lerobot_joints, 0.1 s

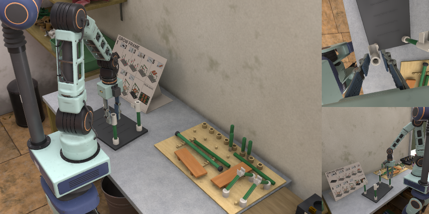R joints -41 4 -4 140 1 36 -65, 266 173 1012, 0 0 -100, 98 18 0, 39. Torso joints 425. Base. Camera -367 -1116 2012, 47 68 -56, 82 -57 -1
{"j1.pos": -40.7, "j2.pos": 4.3, "j3.pos": -4.5, "j4.pos": 140.0, "j5.pos": 0.5, "j6.pos": 35.8, "j7.pos": -64.7, "grip.pos": 28, "t1.pos": 425.1, "forward.pos": 0.0, "left.pos": 0.0, "turn_left.pos": 0.0}

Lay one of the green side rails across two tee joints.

{"j1.pos": -40.7, "j2.pos": 3.9, "j3.pos": -4.5, "j4.pos": 139.9, "j5.pos": 0.5, "j6.pos": 36.4, "j7.pos": -64.6, "grip.pos": 28, "t1.pos": 425.4, "forward.pos": -0.1, "left.pos": -0.1, "turn_left.pos": 0.0}
